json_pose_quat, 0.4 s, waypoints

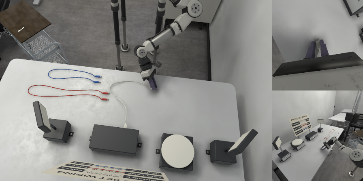R 671 169 25, 54 45 -71, 84 -26 48, 18. Base. Camera 1246 122 1089, -45 -5 -89, -13 99 1
{"arm": {"position": [0.671, 0.169, 0.025], "rotation": [0.009, 0.694, 0.610, 0.383], "gripper": 0.018}, "base": [0.000, 0.000, 0.000]}

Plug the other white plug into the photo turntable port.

{"arm": {"position": [0.677, 0.167, 0.020], "rotation": [-0.093, 0.738, 0.591, 0.313], "gripper": 0.017}}
